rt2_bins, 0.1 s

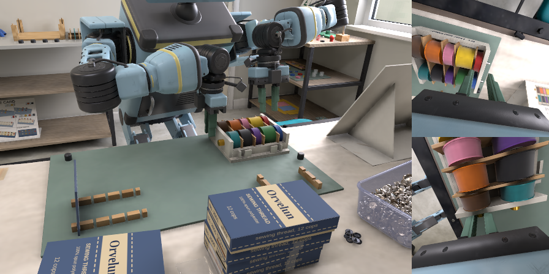R 395 -43 48, 0 0 -100, 99 -16 0, 17. L 430 139 102, 21 -3 -98, 15 99 0, 30. Base. Camera 1150 -495 454, -78 45 -44, 49 87 2

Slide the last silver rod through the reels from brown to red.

0 128 128 128 128 128 127 186 128 128 128 128 128 128 186 128 128 128
